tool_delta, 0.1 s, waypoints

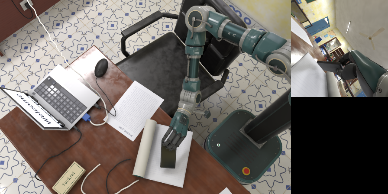R 89 1167 241, -53 59 -60, 0 -71 -70, 6, tips 15 41 123, 21 62 125, 4 61 125, -12 59 122, -27 60 109. Camera 1270, -1 93 36, 100 1 0

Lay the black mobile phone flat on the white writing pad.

R509478511500500501494t499517493i499486495m500494497r501495498l500500500
